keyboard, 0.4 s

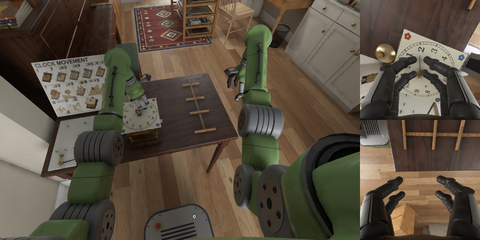R 270 538 536, 0 100 0, -22 0 98, 70, tips 19 -43 147, 18 43 147, -18 43 147, -18 -43 147. L -183 580 496, 14 99 8, 52 0 -85, 13, tips 19 14 147, 18 -15 146, -18 -14 147, -18 14 147. Base. Camera 752, 0 82 57, 100 0 0

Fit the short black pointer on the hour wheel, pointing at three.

R> x1 L> d2 f8 w1 q1
